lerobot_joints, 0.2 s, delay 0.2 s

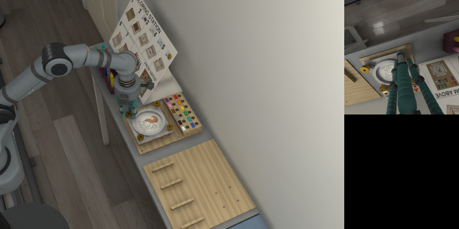R joints -55 62 47 71 -21 74 125, 602 76 918, 0 0 -100, -46 89 0, 33. Torso joints 740. Base. Camera 299 -895 2295, 27 53 -81, 91 -41 4
{"j1.pos": -55.2, "j2.pos": 61.8, "j3.pos": 46.5, "j4.pos": 71.0, "j5.pos": -20.8, "j6.pos": 73.6, "j7.pos": 125.4, "grip.pos": 25, "t1.pos": 740.0, "forward.pos": 0.0, "left.pos": 0.0, "turn_left.pos": 0.0}

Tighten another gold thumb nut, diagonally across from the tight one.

{"j1.pos": -53.1, "j2.pos": 59.2, "j3.pos": 45.7, "j4.pos": 72.6, "j5.pos": -20.5, "j6.pos": 73.0, "j7.pos": 111.1, "grip.pos": 0, "t1.pos": 740.0, "forward.pos": 0.0, "left.pos": 0.0, "turn_left.pos": 0.0}
